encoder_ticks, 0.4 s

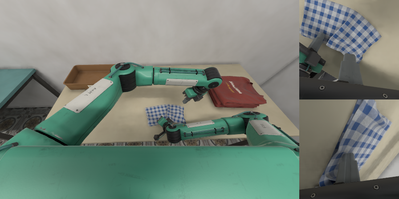R joints 46 39 -103 126 -9 -78 -35, 420 -86 819, 69 18 -70, 40 71 58, 0. L joints 80 -18 -92 72 77 -102 110, 465 -217 981, 6 24 -97, 34 -92 -21, 0. Torso joints 706. Base. Head 0 55. Camera 126 -2 1486, 57 0 -82, 0 -100 0
2570,2488,877,3485,1947,1159,1644,0,2956,1839,1001,2873,2924,886,3303,0,706,0,0,2048,2049,2672

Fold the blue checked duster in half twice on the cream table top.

2569,2488,877,3487,1947,1158,1644,0,2956,1839,1001,2874,2924,885,3303,0,706,0,0,2048,2049,2672
